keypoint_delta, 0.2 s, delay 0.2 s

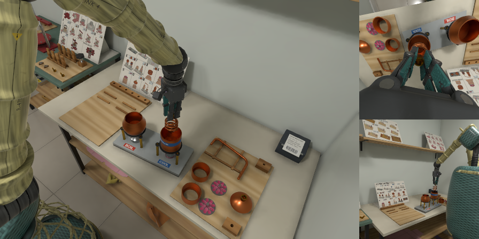R 0 616 622, 0 100 0, -49 0 87, 18. Base. Camera 913, 4 72 69, 100 -5 0

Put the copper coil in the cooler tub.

R500556500495500508504500492
